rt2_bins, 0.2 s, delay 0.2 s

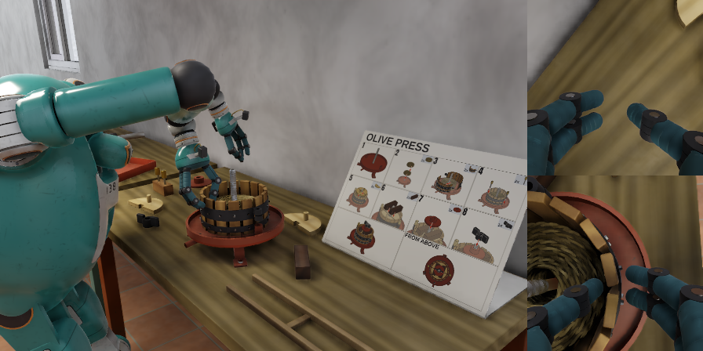R 366 -6 939, 21 -33 -92, -88 -48 -3, 20, tips 0 -19 145, 12 18 147, -12 17 146. L 500 301 974, 40 5 -91, -38 -90 -22, 21, tips 0 19 145, 12 -18 146, -12 -19 146. Base. Camera 344 -1095 1338, 15 94 -30, 99 -17 -3

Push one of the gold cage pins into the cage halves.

0 126 131 136 128 128 128 211 128 128 128 128 128 128 128 128 128 128 128 128 128 128 128 212 128 128 128 128 128 128 128 128 128 128 128 128
